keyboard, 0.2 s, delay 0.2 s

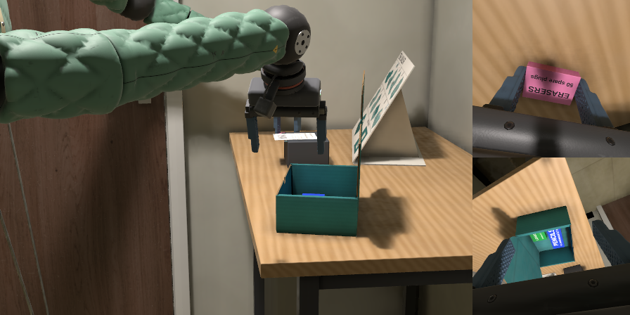R 82 260 1108, 8 91 42, -98 0 19, 100. L 153 455 2074, 0 100 0, -79 0 61, 61. Base. Camera 471, 0 25 97, 100 2 0

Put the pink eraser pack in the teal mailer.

L> d1 r47 s1 x3
